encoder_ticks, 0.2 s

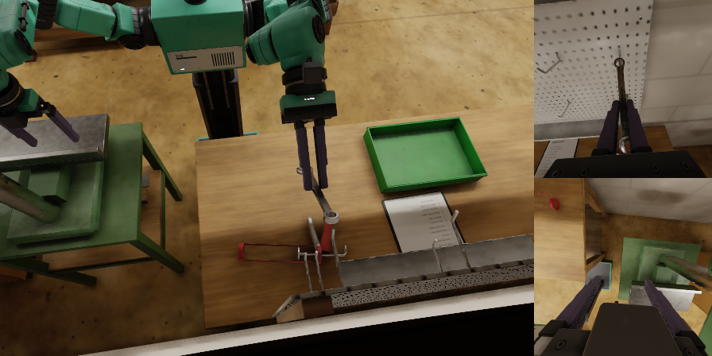R joints -26 138 44 73 130 -107 18, 459 -341 418, 0 0 -100, 0 -100 0, 80. L joints 133 22 -110 57 90 -59 -142, 704 181 563, 87 0 -49, 0 -100 0, 13. Torso joints 855. Camera 899 69 1018, -42 7 -90, 14 99 1
1750,3623,2551,2876,3524,831,2258,80,3561,2296,801,2696,3068,1375,436,13,855

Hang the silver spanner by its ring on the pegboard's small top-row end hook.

1752,3622,2550,2878,3525,831,2259,80,3541,2262,811,2629,3074,1380,404,0,855
